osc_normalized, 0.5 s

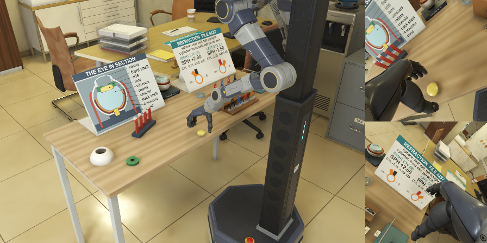R 348 -349 348, 0 0 -100, 100 0 0, 96, tips 15 -12 123, 21 106 124, 4 106 125, -13 107 122, -28 104 102. L 219 207 40, 0 0 -100, -100 1 0, 75, tips 15 -2 124, 21 -92 125, 4 -92 126, -12 -93 122, -27 -91 109. Base. Camera -599 1264 891, 56 -64 -52, -76 -65 -2

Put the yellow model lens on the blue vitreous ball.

[0.000, 0.000, 0.000, 0.000, 0.000, 0.000, -1.00, 0.000, 0.000, 0.000, 0.000, 0.000, 0.000, 0.000, 0.000, 0.000, 0.000, 0.000, 0.000, 0.000, 0.000, 0.000, 0.002, -0.002, -0.127, 0.000, 0.000, 0.000, 0.01, 0.001, -0.069, 0.000, 0.003, 0.067, 0.000, 0.000, 0.063, 0.001, 0.000, 0.071, 0.000, 0.002, 0.053, 0.007, 0.000, 0.000, 0.000]
